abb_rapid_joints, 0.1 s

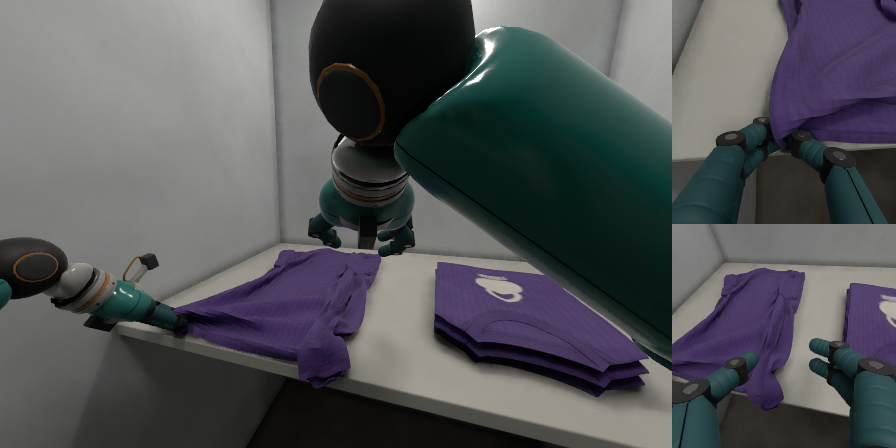R joints 59 16 -45 116 2 -107 150, 510 2 213, 82 3 -58, 3 -100 -1, 52, tips 0 -35 145, 12 34 146, -12 34 146. L joints 23 37 1 93 -136 63 -99, 575 357 26, 66 -20 -72, -28 -96 1, 0, tips 0 5 146, 12 -4 148, -12 -6 147. Torso joints 480. Base. Head 5 10. Camera 200 9 292, 98 9 -17, 9 -100 0
T_ROB_R: MoveAbsJ [59.0,16.1,-44.7,116.4,1.6,-106.6,149.8], vmax, fine, tool0;
T_ROB_R: g_MoveTo 51.8;
T_ROB_R: Set_thumb [0.0,-35.0,145.0];
T_ROB_R: Set_index [11.5,33.7,146.2];
T_ROB_R: Set_middle [-11.5,34.0,146.1];
T_ROB_L: MoveAbsJ [23.4,36.7,1.1,92.7,-135.7,63.1,-99.3], vmax, fine, tool0;
T_ROB_L: g_MoveTo 0.0;
T_ROB_L: Set_thumb [0.0,4.7,146.3];
T_ROB_L: Set_index [11.5,-4.1,147.7];
T_ROB_L: Set_middle [-11.5,-6.1,147.0];
Set_torso [480.5];
Set_base [0.0,0.0,0.0];
Set_head [5.0,10.0];

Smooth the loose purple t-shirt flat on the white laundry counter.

T_ROB_R: g_MoveTo 52.3;
T_ROB_R: Set_thumb [0.0,-34.9,145.1];
T_ROB_R: Set_index [11.5,34.1,146.2];
T_ROB_R: Set_middle [-11.5,33.6,146.1];
T_ROB_L: MoveAbsJ [21.3,37.3,1.7,95.2,-135.2,63.4,-98.8], vmax, fine, tool0;
T_ROB_L: Set_thumb [0.0,-28.9,122.6];
T_ROB_L: Set_index [11.5,23.3,131.0];
T_ROB_L: Set_middle [-11.5,20.3,131.7];
Set_base [9.9,-1.6,0.0];
Set_head [5.1,9.9];
